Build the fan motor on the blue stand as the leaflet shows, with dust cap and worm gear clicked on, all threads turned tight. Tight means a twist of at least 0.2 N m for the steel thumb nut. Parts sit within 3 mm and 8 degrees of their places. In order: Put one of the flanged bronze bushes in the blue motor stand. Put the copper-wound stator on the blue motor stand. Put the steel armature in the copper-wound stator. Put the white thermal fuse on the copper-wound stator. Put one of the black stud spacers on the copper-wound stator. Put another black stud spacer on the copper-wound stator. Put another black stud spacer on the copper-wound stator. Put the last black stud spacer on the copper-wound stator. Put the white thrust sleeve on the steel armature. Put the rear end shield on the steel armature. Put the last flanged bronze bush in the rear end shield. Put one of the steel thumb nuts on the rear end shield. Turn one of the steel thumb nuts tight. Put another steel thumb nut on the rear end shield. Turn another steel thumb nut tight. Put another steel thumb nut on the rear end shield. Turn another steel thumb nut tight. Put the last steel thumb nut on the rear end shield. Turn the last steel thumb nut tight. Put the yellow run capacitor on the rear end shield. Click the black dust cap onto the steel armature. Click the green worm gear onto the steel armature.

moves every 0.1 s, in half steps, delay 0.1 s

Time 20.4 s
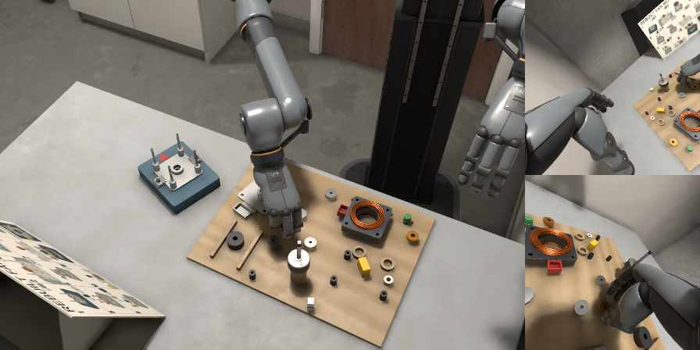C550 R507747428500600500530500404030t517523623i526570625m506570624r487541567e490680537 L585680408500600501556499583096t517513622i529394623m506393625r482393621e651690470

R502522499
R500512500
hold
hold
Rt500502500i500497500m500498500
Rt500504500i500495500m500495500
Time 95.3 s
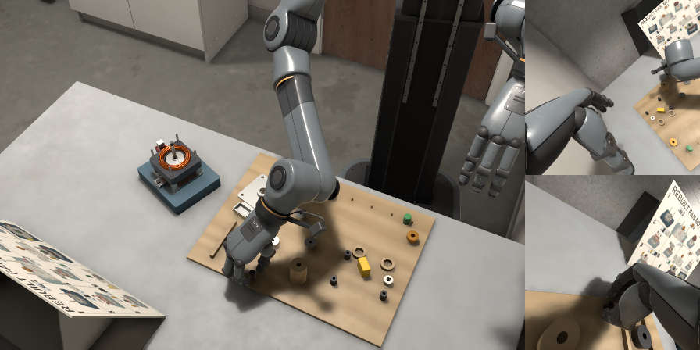C550 R489750400500600500415500447020t517529623i525565624m506565624r487540567e511688503 L585680408500600501556499583096t517513622i529394623m506393625r482393621e645692473

Rt500504500i500496500m500496500
Rm500496500
Rt500503500i500496500m500496500
Rt500503500i500496500m500496500
Rt500503500i500496500m500496500
Rt500503500i500496500m500496500
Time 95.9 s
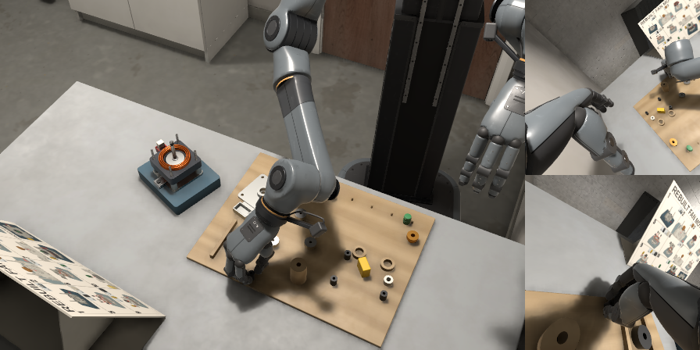C550 R489750400500600500415500447010t517533623i525560624m506560624r487540567e511688503 L585680408500600501556499583096t517513622i529394623m506393625r482393621e645692473

Rt500499500i500495500m500495500
Rt500502500i500499500m500499500
Rt501507498i500498499m500499499r500500498
Rt501513496i500497498m500498498r500500497
Ri500496498m500496498r500500497
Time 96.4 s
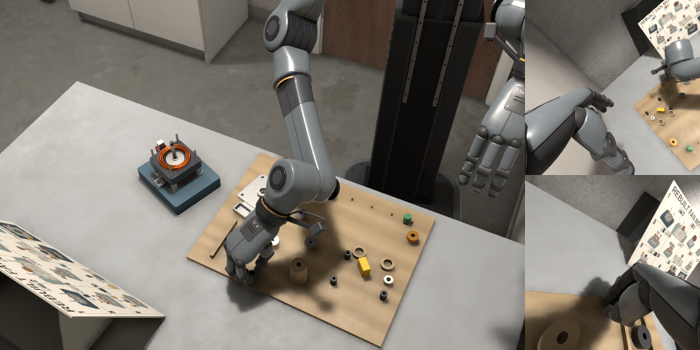C550 R489750400500600500415500447006t517535623i524557625m506557625r487540566e511688503 L585680408500600501556499583096t517513622i529394623m506393625r482393621e645692473

Ri500494498m500494498r500500497
Rr500500497
Rr500500497
Rt500506499i500496499m500497498r500500497
Rr500500497
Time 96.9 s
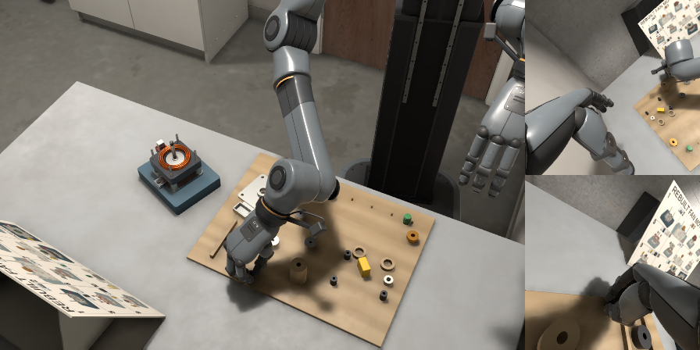C550 R489750400500600500415500447004t517537623i524557624m506556625r487540561e511688503 L585680408500600501556499583096t517513622i529394623m506393625r482393621e645692473

hold
Rr500501498
R500498500
R500488500
R497474503r500501499
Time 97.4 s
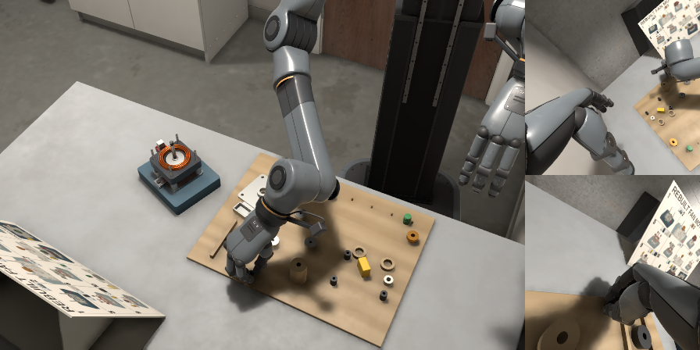C550 R489750400500600500415500447004t517536623i524557625m506557624r487541558e511688503 L585680408500600501556499583096t517513622i529394623m506393625r482393621e645692473

R488458515500502500500
R475448533500504500500
R459450551500508500500
R447456567500510500500t500508497i500495498r500501500
R441460575500510500500t500510496i500494498m500496498e465498567
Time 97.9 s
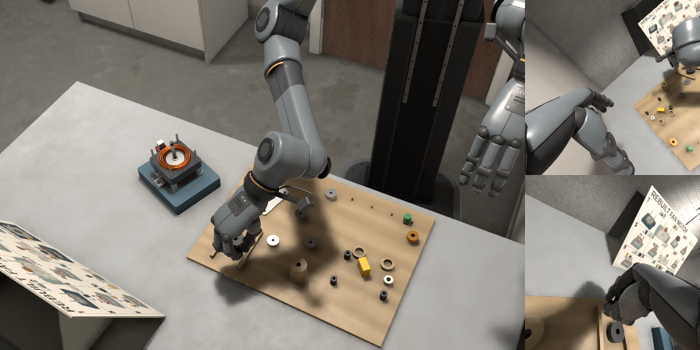C550 R483738408500600499413499451004t517536623i524557625m506557624r487542557e506688510 L585680408500600501556499583096t517513622i529394623m506393625r482393621e645692473

R440466577498512501500m500495498e467496570
R440470577498512501500
R438470579500512500500t500509497
R438470579500512500500
R438472579499512502500t500507498i500495498m500496498
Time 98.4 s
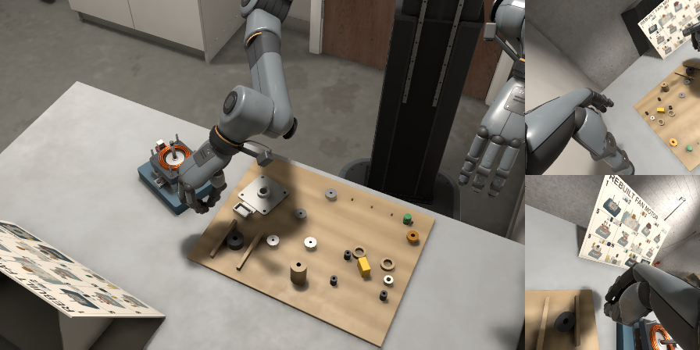C550 R466729429499600498408498460004t517537623i524557624m506557624r486543557e498687529 L585680408500600501556499583096t517513622i529394623m506393625r482393621e645692473

R438472577499512502500t500509497
R441474575500510500500t500506499i500496499m500497499e486482558
R447478567500508500500e489482551
R457484553499508502500t500506498e494486540
R475500533
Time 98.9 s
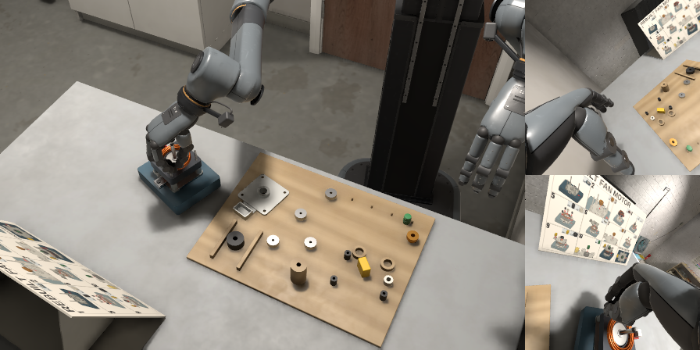C550 R450722449498600497405497469004t517536623i524557625m506557624r486543557e495684545 L585680408500600501556499583096t517513622i529394623m506393625r482393621e645692473

R487514517
R497514505
hold
R500500500
hold
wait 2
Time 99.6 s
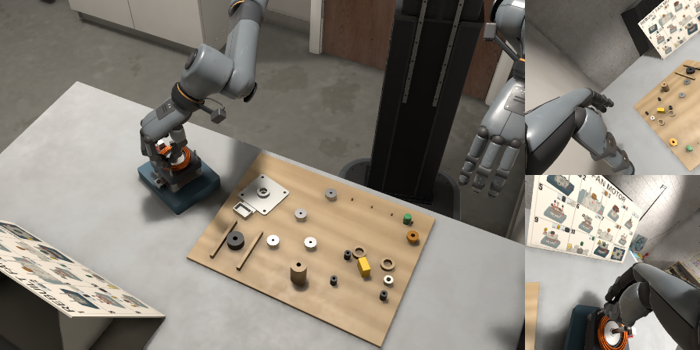C550 R447724452498600497405497470004t517536623i524557625m506557624r486543557e495683549 L585680408500600501556499583096t517513622i529394623m506393625r482393621e645692473

R502500501
R501502502502500499500
R501506502
R502508501502500501500
R502510501
R502512501
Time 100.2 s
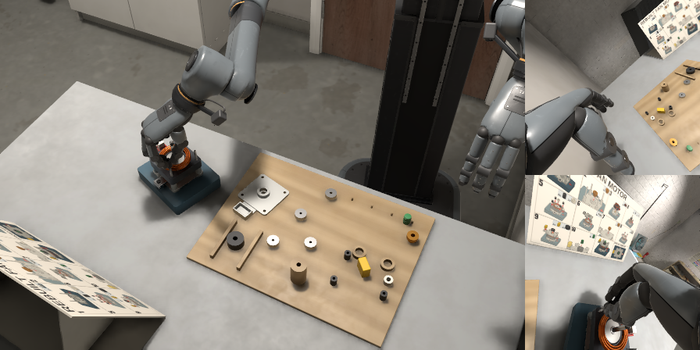C550 R447725453498600498405497470004t517536623i524557625m506557624r486543557e495683549 L585680408500600501556499583096t517513622i529394623m506393625r482393621e645692473

R500512500
R500512500
R500512500
R500512500
R500510500
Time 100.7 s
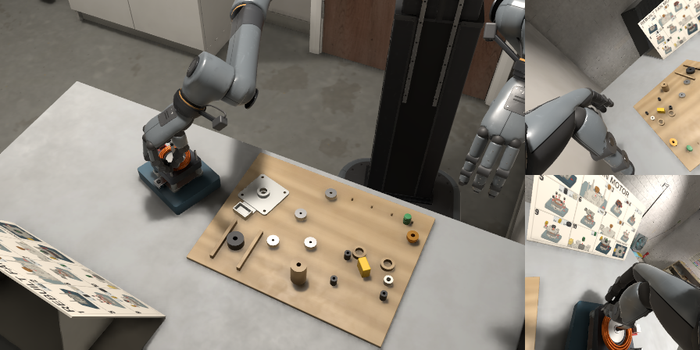C550 R447729453498600498405497470004t517536623i524557625m506557624r486543557e496684549 L585680408500600501556499583096t517513622i529394623m506393625r482393621e645692473

R500510500
R500512500
R500512500
R500510500
R500510500
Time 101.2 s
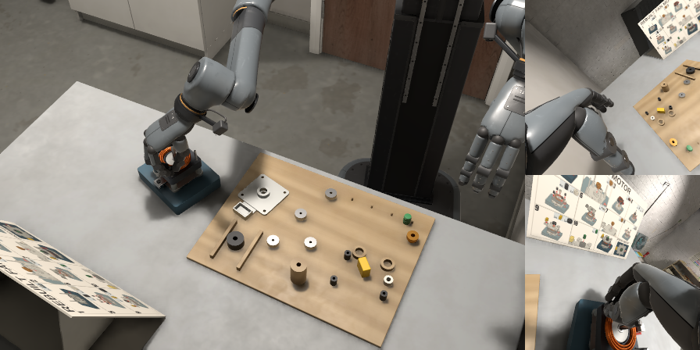C550 R447732453498600498404497470004t517536623i524557625m506557624r486543557e496684548 L585680408500600501556499583096t517513622i529394623m506393625r482393621e645692473

R500510500
R500508500
hold
hold
Rt500504499i500498499m500498499
Rt500501500i500499500m500499500
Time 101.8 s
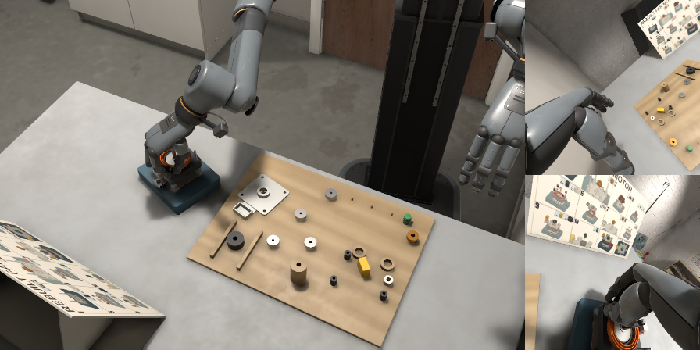C550 R447734453498600498405497470004t517536623i524557625m506556624r486543557e497685548 L585680408500600501556499583096t517513622i529394623m506393625r482393621e645692473

Rt500499500i500501500m500501500
Rt500499500i500502500m500502500
Rt500498500i500502500m500503500
Rt500498500i500503500m500503500
Rt500496500i500503500m500504500
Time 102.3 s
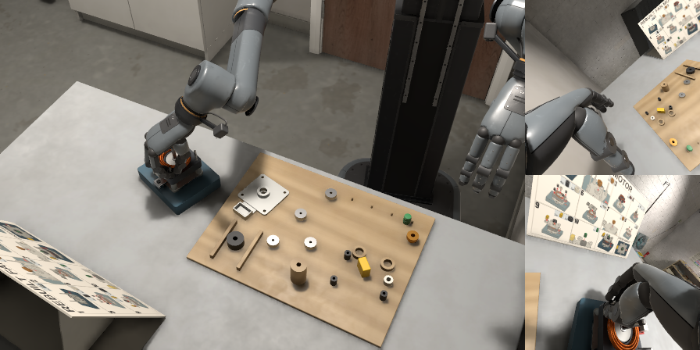C550 R447734453498600498405497470008t517534623i525559625m506558624r486543557e497685548 L585680408500600501556499583096t517513622i529394623m506393625r482393621e645692473

Rt500498500i500504500m500504500r500498504
Rr500498506
Rt500499500r500498507
Rr500499505
Rr500499504
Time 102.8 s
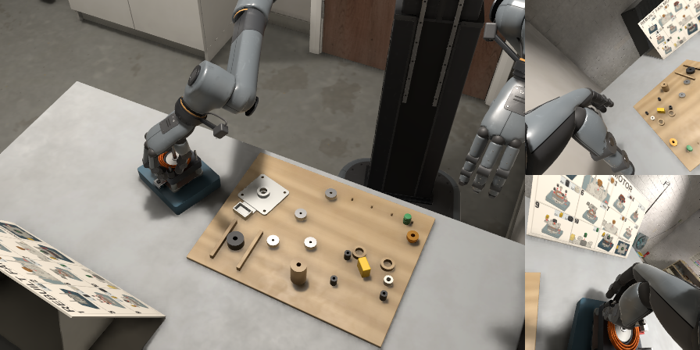C550 R447734453498600498405497470016t517531623i525563625m506563624r487541563e497685548 L585680408500600501556499583096t517513622i529394623m506393625r482393621e645692473

R500496500r500500502
R502484501
R502468501t500498500i500502500m500502500
R505450497e485488500
R513444491500498500500
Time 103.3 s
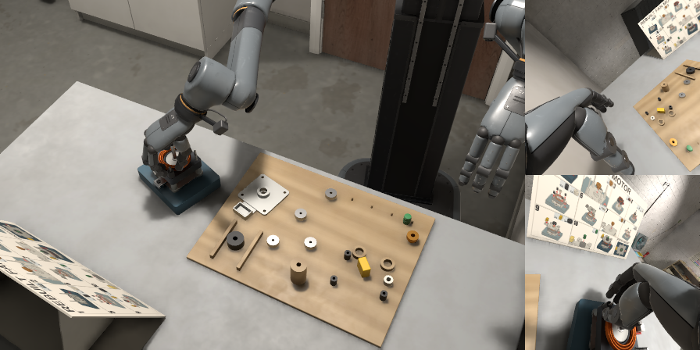C550 R448730453498600498405497470018t516530623i525564625m506564624r487540566e497684549 L585680408501600501556499583096t517513622i529394623m506393625r482393621e645692473

R533458476501494498500
R554478461501486498500
R572496449500478500500
R582508441502474501500
R585514438501470498500e502508468
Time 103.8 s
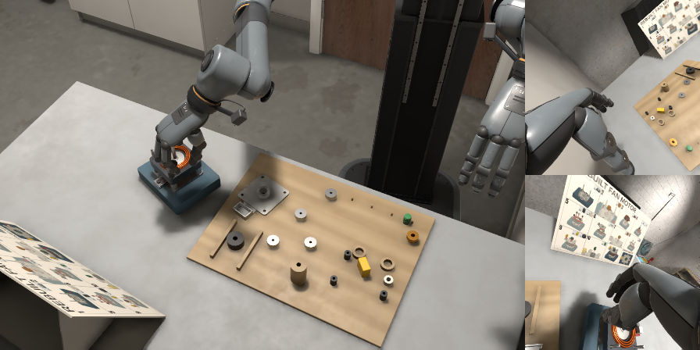C550 R456722447498600498407498463021t516528623i525565625m506565624r487540566e495684545 L585680408501600501556499583096t517513622i529394623m506393625r482393621e645692473

R587518438501470498500e502506468
R586518440500470500500
R587518438500470500500
R587520438501470498500
R587522436501470498500
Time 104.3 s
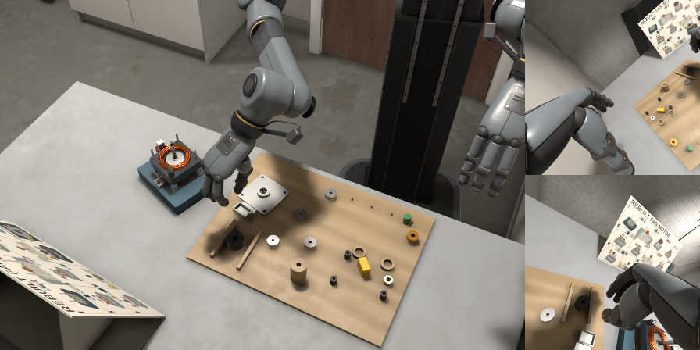C550 R480726430499600499420498439021t516528623i525565625m506565624r487540566e497687535 L585680408501600501556499583096t517513622i529394623m506393625r482393621e645692473

R587520438501470498500
R587518438501468498500e511504449
R587520438501468498500e512502447
R587520438500470500500e519502445
R587520438500470500500e525500445
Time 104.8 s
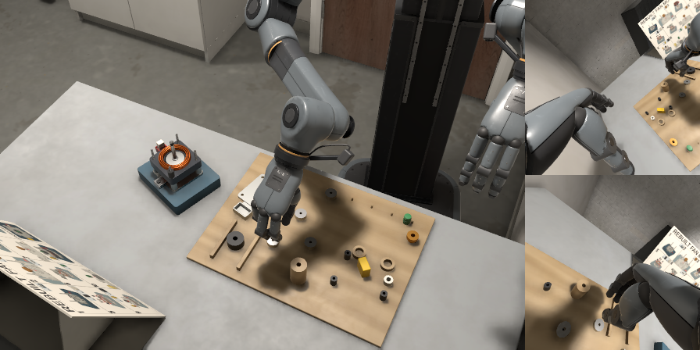C550 R506732412500600500443500418021t516528623i525565625m506565624r487540566e501689521 L585680408501600501556499583096t517513622i529394623m506393625r482393621e645692473

R584520442499472498500e527498445
R574522449499478498500
R558526460500484500500
R536526474500490500500
R516522488
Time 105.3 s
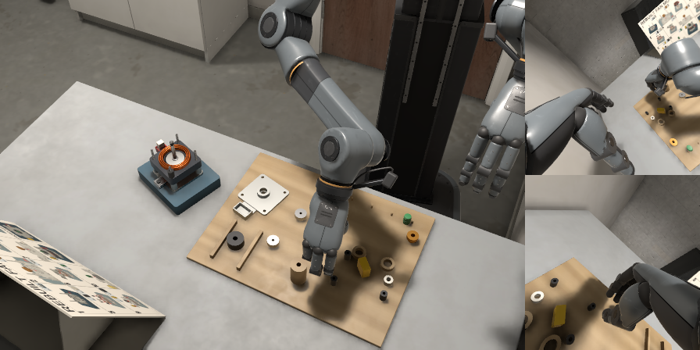C550 R526737398500600500462500407021t516528623i525565625m506565624r487540566e509688507 L585680408500600501556499583096t517513622i529394623m506393625r482393621e646692473

R505512495
hold
hold
R499508502
R499518502
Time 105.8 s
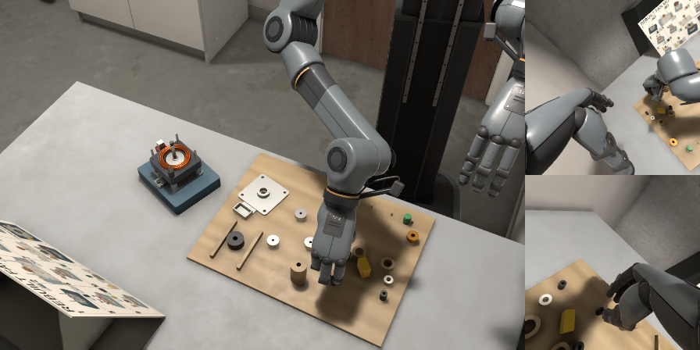C550 R529741396500600500465500406021t516528623i525565625m506565624r487540566e511689505 L585680408501600501556499583096t517513622i529394623m506393625r482393621e646692473

R499532504
R499538504
R499534502
R500522500
R500510500
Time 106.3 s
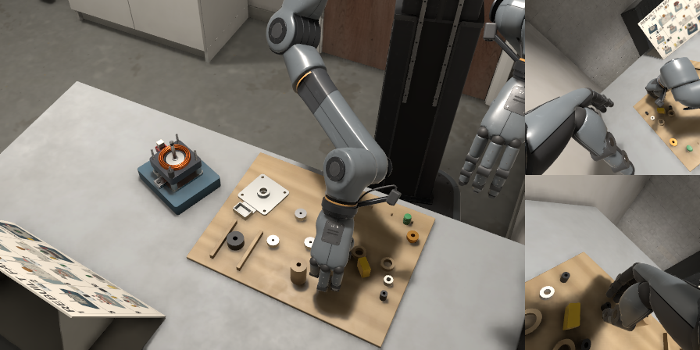C550 R529749396500600500465500406021t516528623i525565625m506565624r487540566e513690506 L585680408500600501556499583096t517513622i529394623m506393625r482393621e645692473

hold
hold
Rt500502500i500497500m500497500
Rt500505500i499495500m500495500
Ri499495500
Rt500504500i499494500m500495500
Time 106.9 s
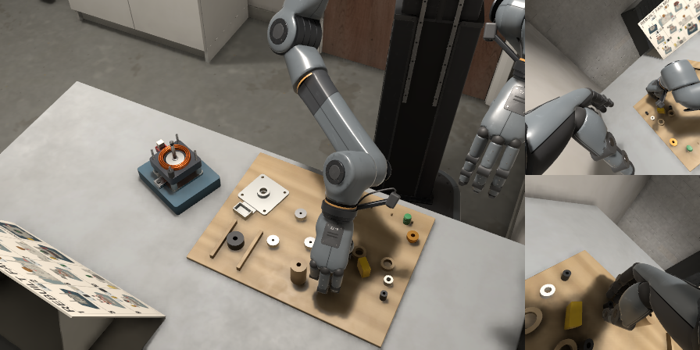C550 R529750396500600500465500406016t516530623i525563625m506563625r487540566e513690506 L585680408500600501556499583096t517513622i529394623m506393625r482393621e646692473

Rt500504500i499494500m500495500
Ri499494500m500495500
Rt500499500i500499499m500495500
Rm500495500
Rt501505499i500496499m500499499
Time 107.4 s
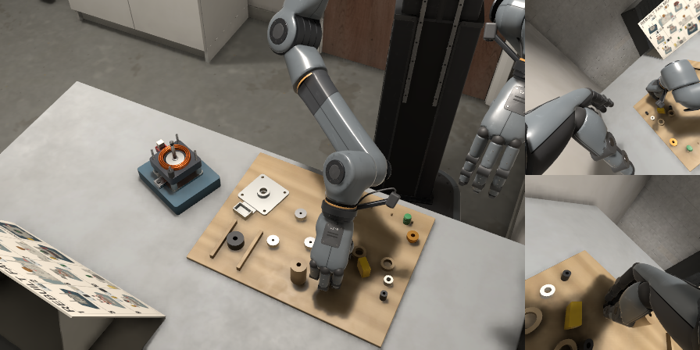C550 R529750396500600500465500406007t516533624i524557625m506556625r487540566e513690506 L585680408500600501556499583096t517513622i529394623m506393625r482393621e646692473

Rt501510498i499493499m500498498r500500498
Rt501511498r500500497
Ri499493498m500497498r500500497
Rm500496498r500500497
Rt502509497r500500497
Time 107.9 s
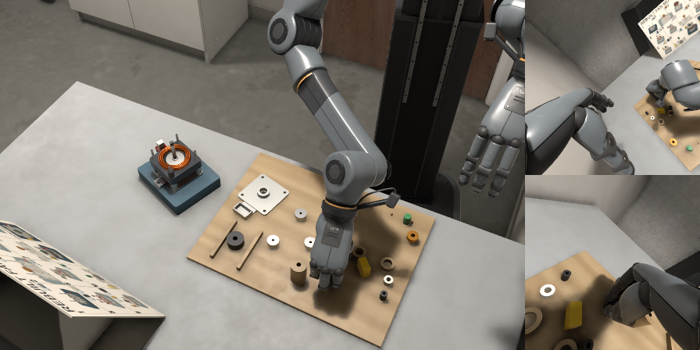C550 R529750396500600500465500406004t516534624i524556625m506555624r487540563e513690506 L585680408500600501556499583096t517513622i529394623m506393625r482393621e646692473

Rr500500497
hold
Rr500501497
Rt503510497i499493497
R500488500r500501498
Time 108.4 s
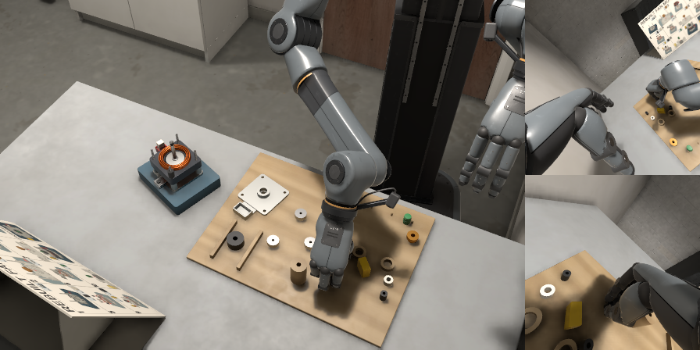C550 R529750396500600500465500406004t516534623i524555625m506554624r487541559e513690506 L585680408500600501556499583096t517513622i529394623m506393625r482393621e646692473

R499472502r500501498
R492452508t502511497r500501499
R479438517r500501499e466492518
R456440534i499492498e453490535
R435450549t503512496i499491497e448488554
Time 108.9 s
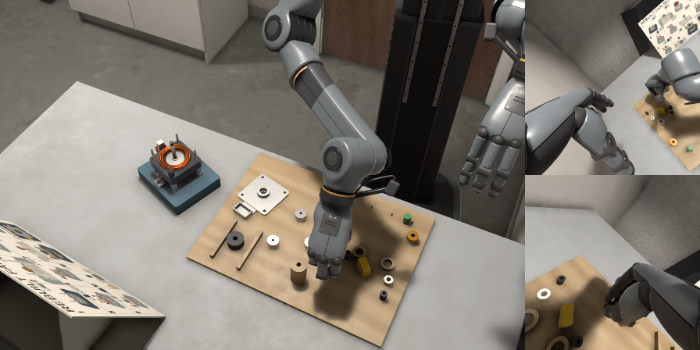C550 R527741398500600500465500406004t516534623i524555625m506554624r486542557e509689508 L585681408500600501556499583096t517513622i529394623m506393625r482393621e645692473

R420464559498500499500e447486567
R415474562
R415480564
R417480563
R416480565
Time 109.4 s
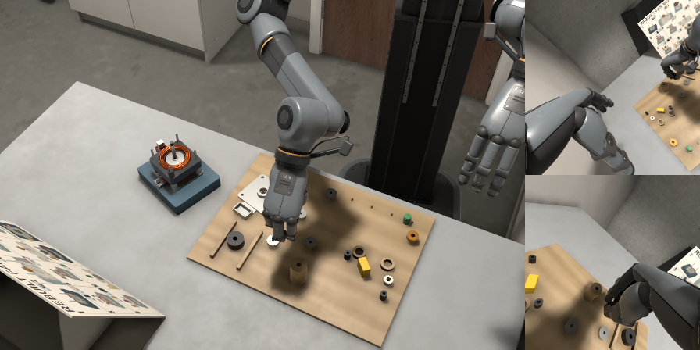C550 R506731413500600499465499406004t516534623i524555625m506554624r486543556e495685525 L585680408500600501556499583096t517513622i529394623m506393625r482393621e645692473

R415480564500500500500
R415480564
R415480564e465450567
R415480564498500499500
R416482565
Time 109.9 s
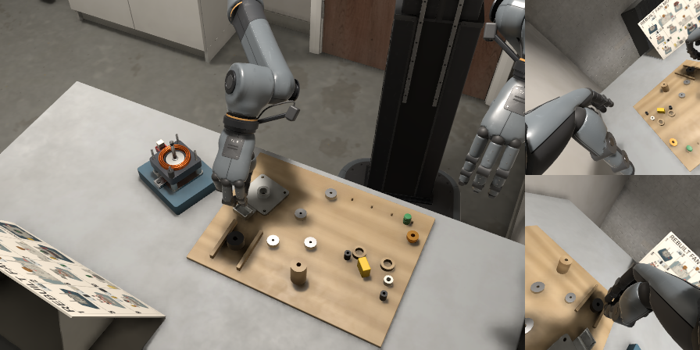C550 R483726430500600499465499406004t516535623i524555625m506554624r486543556e485674544 L585680408500600501556499583096t517513622i529394623m506393625r482393621e645692473

R414482566
R415480564
R415480564500500500500
R417480563
R417480563500500500500m500497499
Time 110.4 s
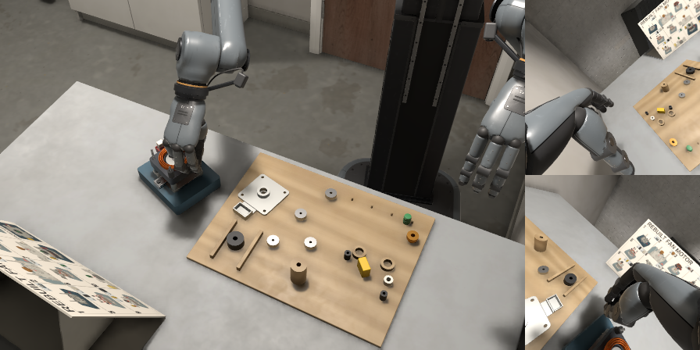C550 R460721448501600497465498406004t516535623i524555625m506554624r486543556e481660560 L585680408500600501556499583096t517513622i529394623m506393625r482393621e645692473

R419486561
R424504558500500500500
R435522549
R459530530
R479528515
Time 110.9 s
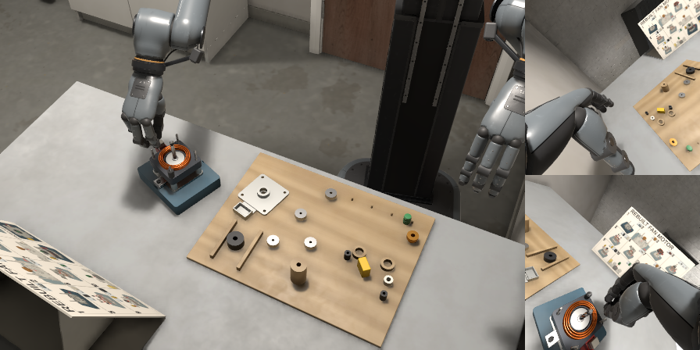C550 R439720463501600497465497406004t516535623i524555625m506555624r486543556e479650567 L585680408500600501556499583096t517513622i529394623m506393625r482393621e645692473

R495516505
hold
hold
hold
R500500500
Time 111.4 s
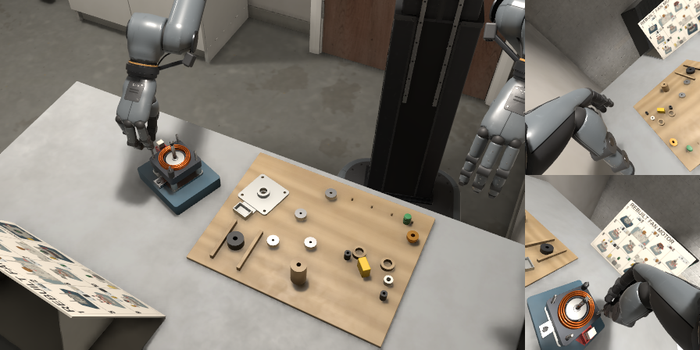C550 R436724465501600497465498406004t516535623i524555625m506555624r486543556e480651567 L585680408500600501556499583096t517513622i529394623m506393625r482393621e645692473

R499504502497500497500
R499508504e499496502
R499510504499500498500
R499510502
R502510501
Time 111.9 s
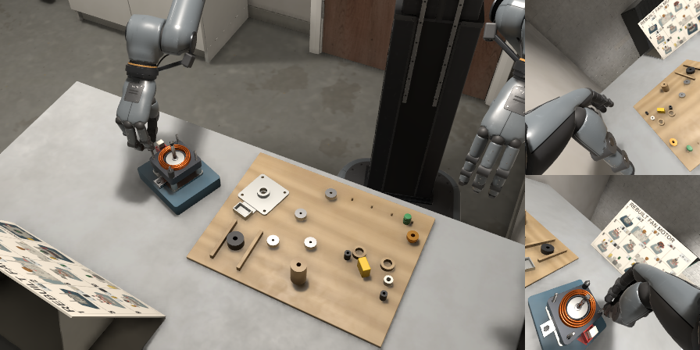C550 R436726466503600496465497406004t516535623i524555625m506555624r486543556e479650567 L585680408501600501556499583096t517513622i529394623m506393625r482393621e645692473

R502512501t503511497i499490496m500498499
R500500500
hold
hold
hold
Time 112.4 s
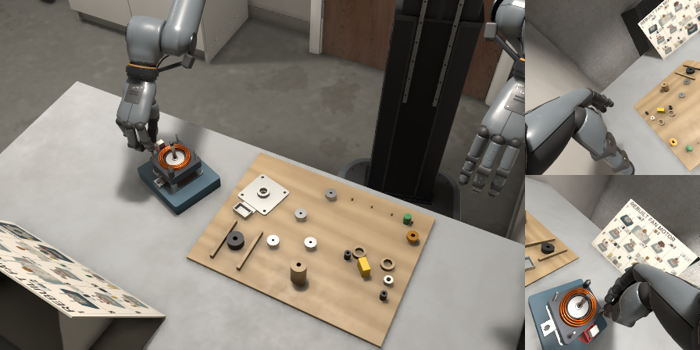C550 R436726466503600496465497406004t516534623i524554625m506554624r486543556e479651567 L585680408500600501556499583096t517513622i529394623m506393625r482393621e645692473

R502500501
hold
hold
R499500498
hold
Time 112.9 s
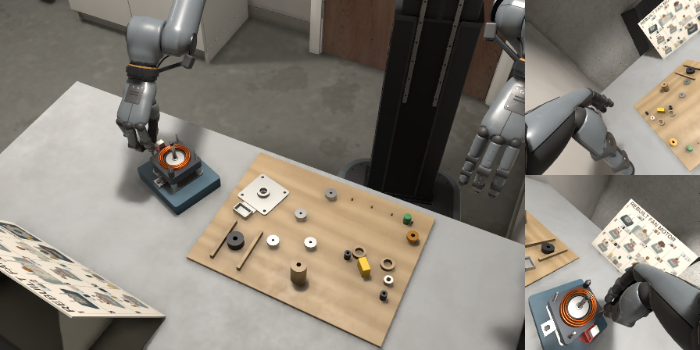C550 R436726465503600496465497406004t516534623i524554625m506555624r486543556e480651567 L585680408500600501556499583096t517513622i529394623m506393625r482393621e645692473

R501502498
R502502499
R504502501
hold
R501502502
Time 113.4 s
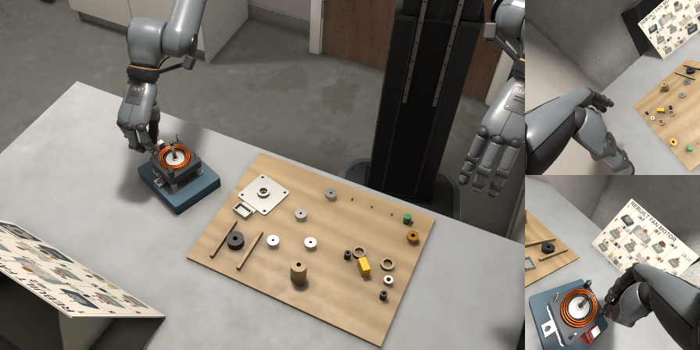C550 R437727465503600496465497406004t516534623i524554625m506555624r486543556e480651567 L585680408500600501556499583096t517513622i529394623m506393625r482393621e645692473

R499502504
R497502503
R496502501
R496504499
hold
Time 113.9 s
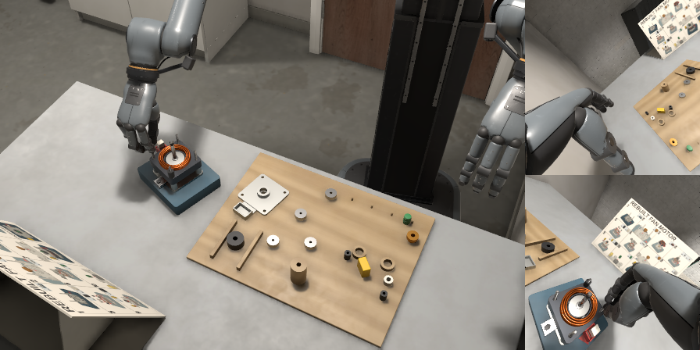C550 R436728466503600496465497406004t516534623i524554625m506555624r486543556e480651567 L585680408500600501556499583096t517513622i529394623m506393625r482393621e645692473

R499502498t503510497i499492497
R501502496t503508498i500494498m500499500
R502502499
R502502501t502509498
R501502502
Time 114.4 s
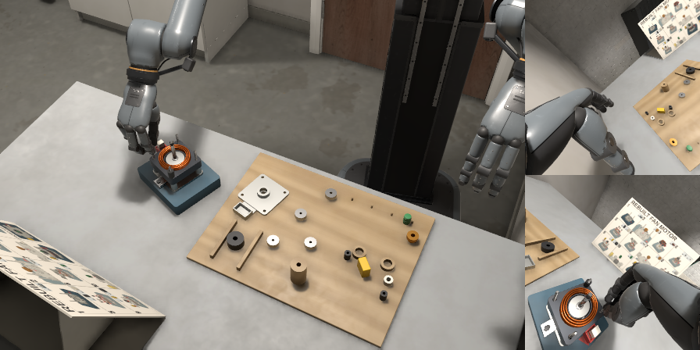C550 R436728465503600496465497406004t516534624i524555625m506555625r486543556e480652566 L585680408500600501556499583096t517513622i529394623m506393625r482393621e645692473

hold
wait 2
R500502500
R500506500
R500510500
R500512500
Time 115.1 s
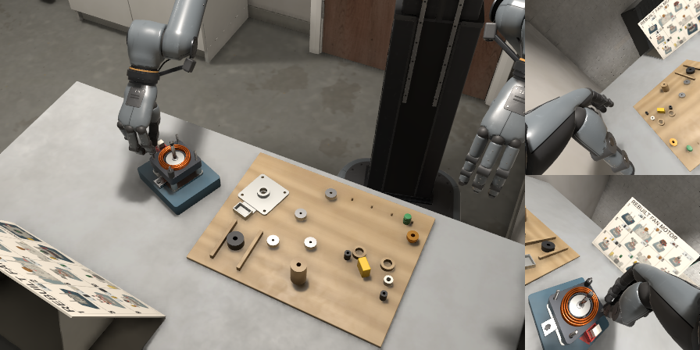C550 R436729465503600496465497406004t516534624i524555625m506555625r486543556e480652566 L585680408500600501556499583096t517513622i529394623m506393625r482393621e645692473

R500512500
R501510498
R500510500
R500512500
R500512500
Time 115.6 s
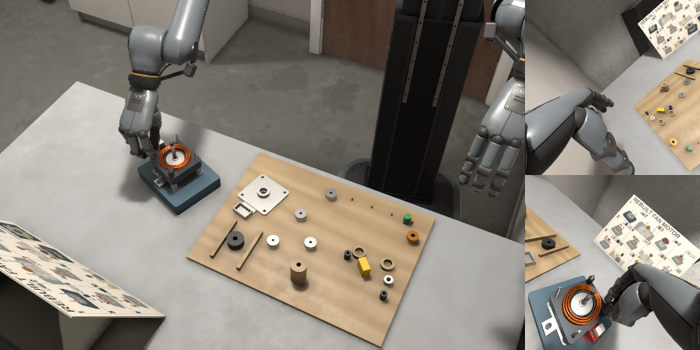C550 R436732465503600496465497406004t516534624i524555625m506555625r486543556e480654565 L585680408500600501556499583096t517513622i529394623m506393625r482393621e645692473

R500510500
R500506500
R500500500i499493497m500498499
Rt503510497i499492497
hold
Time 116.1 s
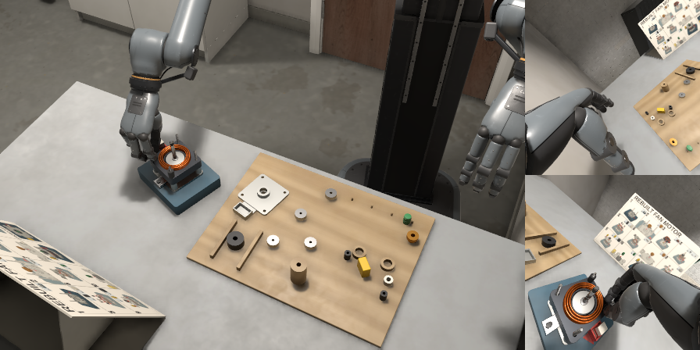C550 R436734465503600496465497406004t516534624i524555625m506555625r486543556e480655565 L585680408500600501556499583096t517513622i529394623m506393625r482393621e645692473

hold
Rt502510497
R500500500
Rt502509497
Rt501504499i500497499m500499500
Rt501500500i500501500m500501500
Rt500499500
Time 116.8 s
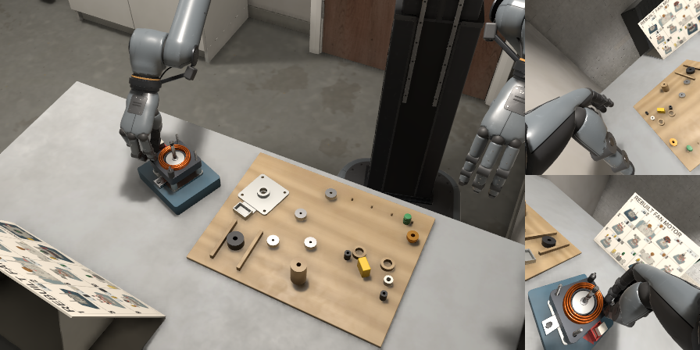C550 R436734465503600496465497406004t516534624i524555625m506555625r486543556e480655565 L585680408500600501556499583096t517513622i529394623m506393625r482393621e645692473

Rt500499500i500502500m500502500
Rt500498500i500502500m500503500
Rt500496500i500504500m500505500
hold
Rt500499500i500504500m500503500r500498504
